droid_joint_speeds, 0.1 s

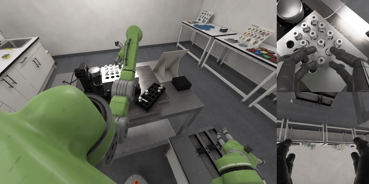R joints -21 -24 40 124 115 111 77, 500 -168 1178, 79 -22 -57, 28 96 0, 126, tips 18 -74 147, 18 74 147, -18 74 147, -18 -74 147. L joints 32 37 57 34 90 148 -97, 510 603 1266, -9 49 -87, 98 18 0, 27, tips 18 22 147, 18 -22 146, -18 -22 146, -18 22 146. Torso joints 832. Base. Head 42 46. Camera 93 57 1680, 52 46 -72, 67 -74 0

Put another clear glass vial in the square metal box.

[0.01, -0.03, 0.04, -0.03, 0.02, -0.03, 0.02, 0.00, 0.000, 0.000, 0.000, 0.000, 0.000, 0.000, 0.000, 0.000, 0.000, 0.000, 0.000, 0.000, -0.38, 0.04, 0.00, 0.16, -0.20, 0.26, -0.47, 0.78, 0.000, 0.000, 0.000, 0.000, 0.000, 0.000, 0.000, 0.000, 0.000, 0.000, 0.000, 0.000, 0.001, 0.000, 0.000, 0.00, 0.00, 0.00]
